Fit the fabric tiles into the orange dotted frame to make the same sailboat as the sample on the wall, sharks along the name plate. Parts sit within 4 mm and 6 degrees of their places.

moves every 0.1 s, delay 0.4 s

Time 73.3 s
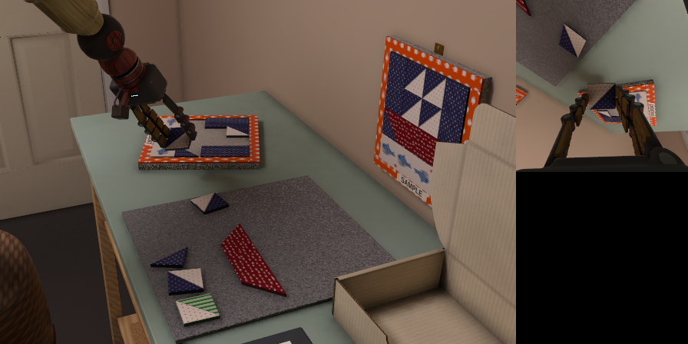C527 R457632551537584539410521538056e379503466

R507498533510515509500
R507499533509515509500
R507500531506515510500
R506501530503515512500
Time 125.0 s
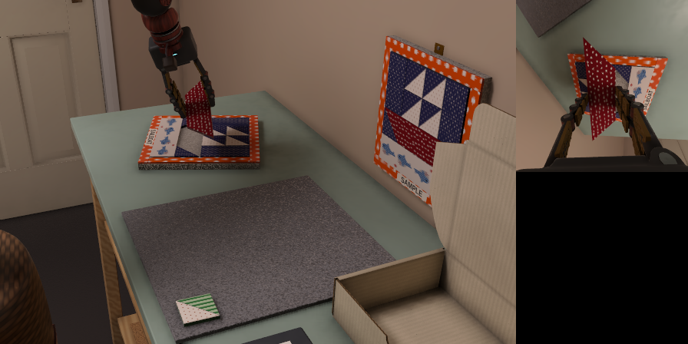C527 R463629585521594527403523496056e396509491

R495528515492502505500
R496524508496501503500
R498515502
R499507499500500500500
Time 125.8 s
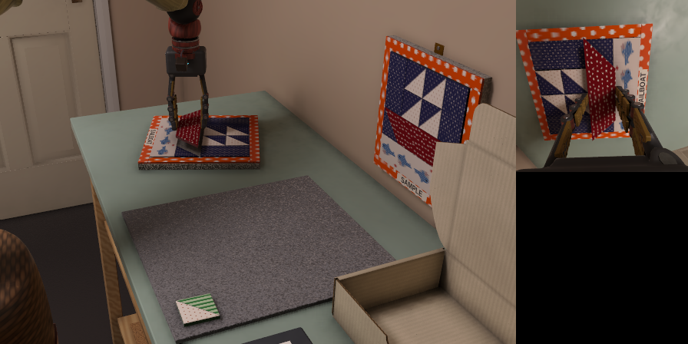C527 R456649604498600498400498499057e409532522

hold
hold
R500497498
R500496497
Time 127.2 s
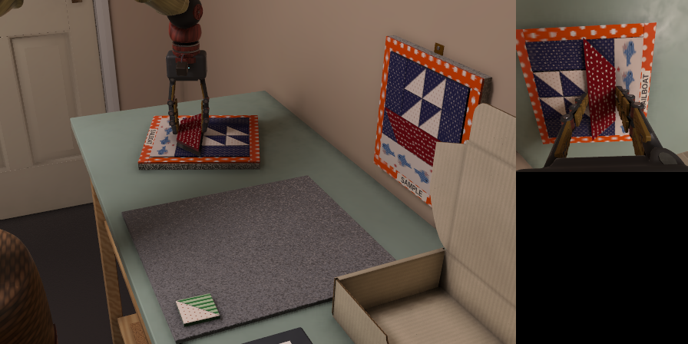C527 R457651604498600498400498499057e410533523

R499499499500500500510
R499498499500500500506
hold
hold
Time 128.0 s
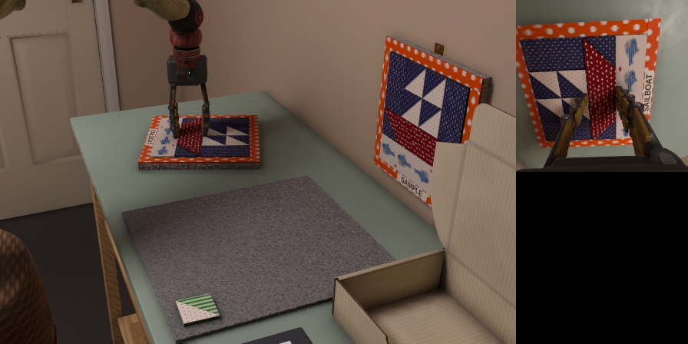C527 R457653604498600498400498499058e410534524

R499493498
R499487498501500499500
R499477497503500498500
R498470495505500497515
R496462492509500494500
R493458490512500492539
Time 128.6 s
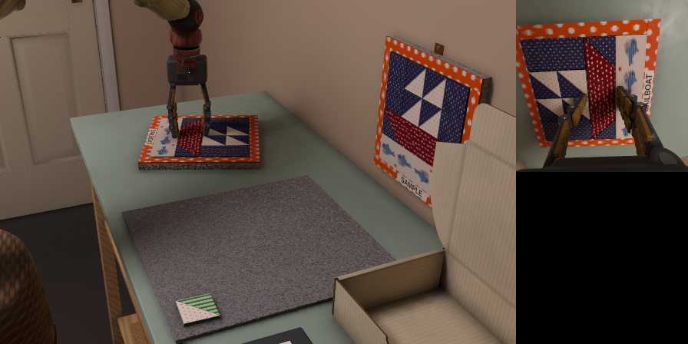C527 R457653604498600498400498499063e410534524

R490458486515500491500
R489463483515500491540
R488468479515499491540
R486470477515499491540
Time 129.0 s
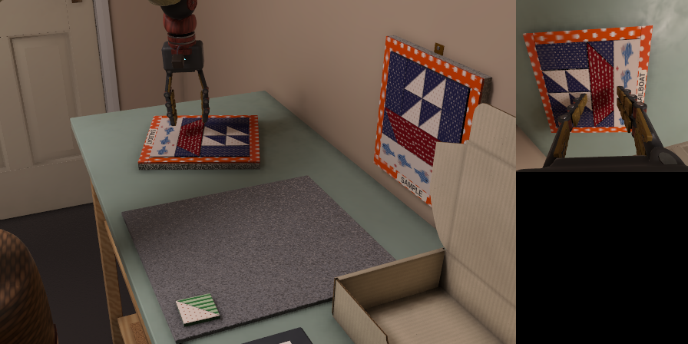C527 R456642603503600506400503499063e406525516

R483473471515500492540
R480475467514500492540
R480481467510500494536
R482487471506500497500
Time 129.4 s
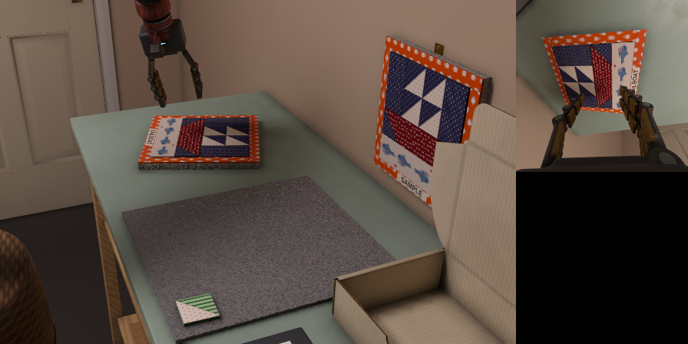C527 R452627596517595527401517501079e394510496

R487493479502500499500
R491497485
R495498492500500500500
hold
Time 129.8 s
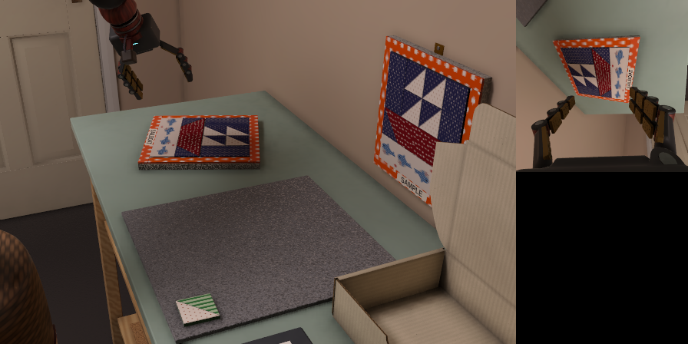C527 R445617584527585545404528505114e381503474

hold
hold
hold
hold
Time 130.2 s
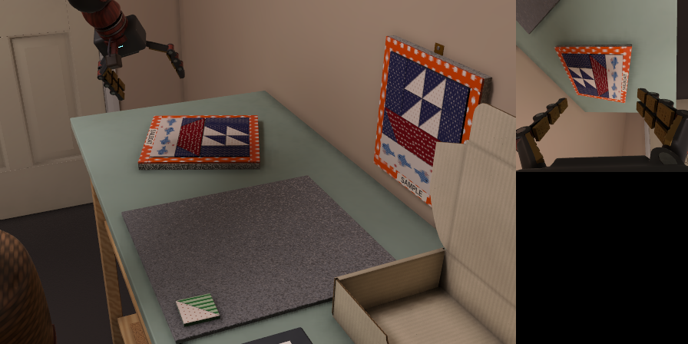C527 R441616577528584547404529506132e376501467

hold
hold
hold
hold
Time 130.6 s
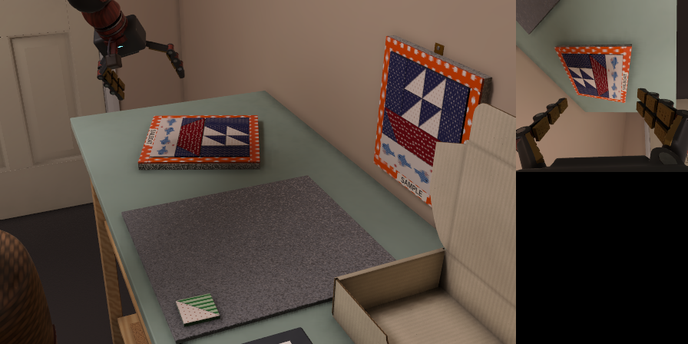C527 R441616577528584547404529506132e376501467

hold
hold
hold
hold
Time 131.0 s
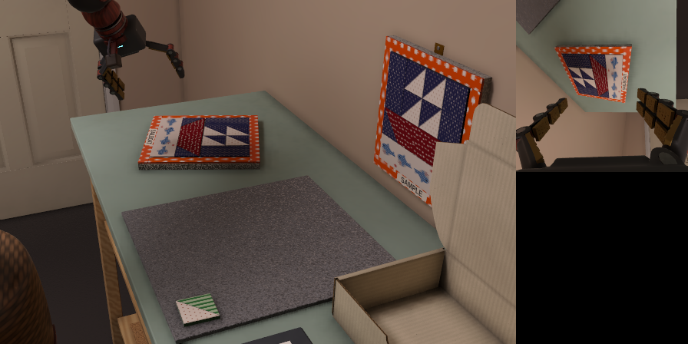C527 R441616577528584547404529506132e376501467

done
